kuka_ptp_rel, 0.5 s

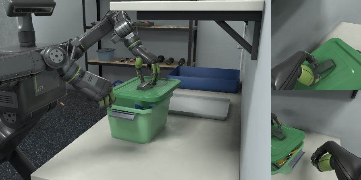R joints 117 69 -102 125 -92 51 -108, 440 -156 196, -2 53 -84, 100 3 0, 0, tips 15 42 124, 24 50 125, 6 50 125, -10 41 60, -22 40 55. L joints 132 33 -115 108 88 -65 69, 495 98 211, 1 1 -100, -99 11 -1, 21, tips 15 -29 124, 23 -65 125, 7 -65 125, -10 -43 56, -22 -41 51. Torso joints 354. Base. Camera 823 -935 487, -33 90 -28, 94 34 0

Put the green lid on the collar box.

R: GRIP(0.3)
L: PTP_REL {A1 0.04, A2 0.52, A3 -0.62, A4 6.11, A5 -2.83, A6 0.24, A7 6.26}
L: GRIP(6.0)
